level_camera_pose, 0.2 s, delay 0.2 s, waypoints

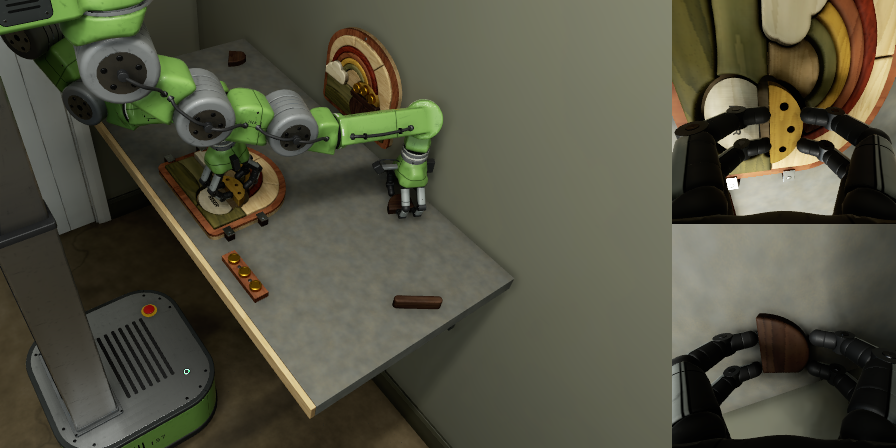R 261 979 1021, 0 100 0, -21 0 98, 49, tips 18 -32 133, 18 32 132, -18 32 132, -18 -32 131. L -134 954 1005, 13 99 10, 78 -17 60, 27, tips 19 23 130, 18 -21 130, -18 -21 130, -18 22 131. Base. Camera 984, 8 72 69, 99 -10 0
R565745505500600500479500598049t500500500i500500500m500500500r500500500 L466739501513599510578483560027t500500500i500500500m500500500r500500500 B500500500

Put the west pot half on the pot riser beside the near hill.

R565745505500600500478500598044t500501500i500494498m500494498r500505499 L466741501513599510578483561013t499494496i500510496m500509496r500489494
